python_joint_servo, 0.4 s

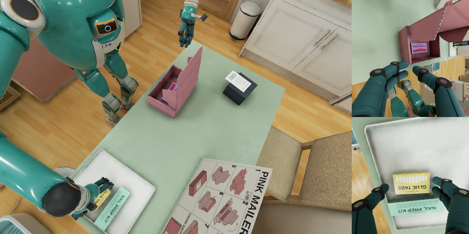R joints 63 80 -52 67 -90 80 96, 508 -543 31, 0 0 -100, 8 100 0, 91, tips 0 -55 146, 12 54 147, -12 54 147. L joints 74 95 -58 131 -75 44 -43, 418 177 165, 24 -57 -78, -13 -82 56, 8, tips 0 13 146, 12 -12 146, -12 -12 146. Torso joints 444. Base. Camera 684 -423 717, -15 41 -90, 84 53 10
right.servo_j([1.099, 1.395, -0.908, 1.173, -1.566, 1.393, 1.683])
right.gripper.move(0.091)
right.move_thumb(0.000, -0.055, 0.146)
right.move_index(0.012, 0.054, 0.147)
right.move_middle(-0.012, 0.054, 0.147)
left.servo_j([1.290, 1.655, -1.004, 2.282, -1.313, 0.761, -0.743])
left.gripper.move(0.008)
left.move_thumb(0.000, 0.013, 0.146)
left.move_index(0.012, -0.012, 0.146)
left.move_middle(-0.012, -0.012, 0.146)
torso.move(0.444)
base.move(0.000, 0.000, 0.000)

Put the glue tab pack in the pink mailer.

right.servo_j([1.088, 1.383, -0.912, 1.164, -1.572, 1.374, 1.681])
right.gripper.move(0.087)
right.move_thumb(0.000, -0.051, 0.146)
right.move_index(0.012, 0.050, 0.147)
right.move_middle(-0.012, 0.050, 0.147)
left.move_thumb(0.000, 0.013, 0.145)
left.move_middle(-0.012, -0.012, 0.147)
